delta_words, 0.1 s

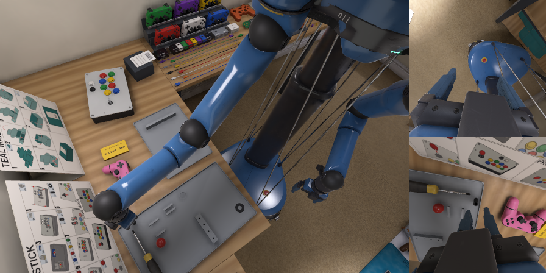R -201 843 121, 0 100 0, -84 0 55, 28. L 550 1013 261, 0 100 0, -89 0 46, 94. Base. Camera 1734, 7 88 47, 100 -8 0

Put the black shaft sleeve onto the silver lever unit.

R left 1 away 1 tipaway 0 L left 1 away 1 tipaway 0 B500500500
